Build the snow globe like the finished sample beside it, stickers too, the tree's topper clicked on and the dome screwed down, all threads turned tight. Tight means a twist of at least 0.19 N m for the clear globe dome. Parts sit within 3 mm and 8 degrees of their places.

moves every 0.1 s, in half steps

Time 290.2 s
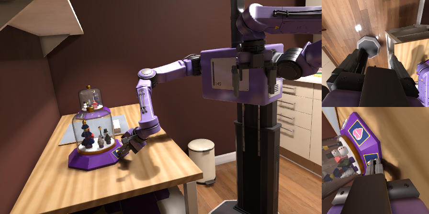C514 R440613486432566530561575473000e476539545 L566546427500600500400500510094e647504411

R489502505498500496500
R490504503500500498500
hold
hold
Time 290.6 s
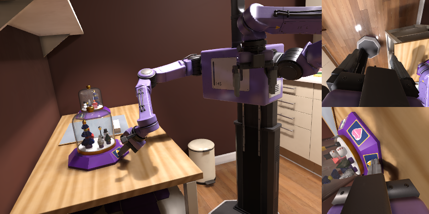C514 R440612486433568530563573472000e475539546 L566546427500600500400500510094e647504411

R498502500500500500500
hold
hold
hold
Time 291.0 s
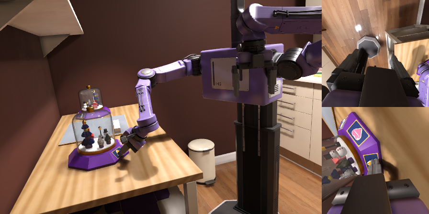C514 R440612486434569530563573472000e475539546 L566546427500600500400500510094e647504411

hold
R494504501
R494506503
R492506503
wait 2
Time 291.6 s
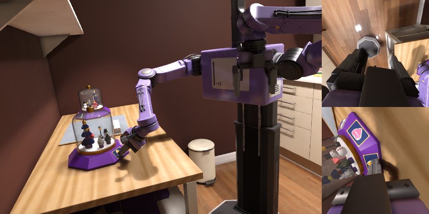C514 R440612486433569530563573472000e475539546 L566546427500600500400500510094e647504411

hold
R494506501
R496502500
R502494498500500502500
R511482493502500504540
R521466490503500508540
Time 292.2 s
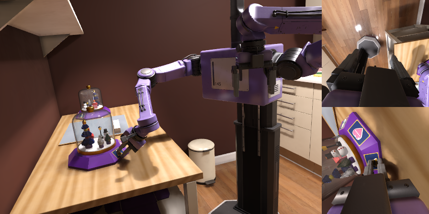C514 R441611486433568530562574473032e475539546 L566546427500600500400500510094e647504411

R527454486505500511534
R525458490505500511500
R517470493503500508500
R508484497
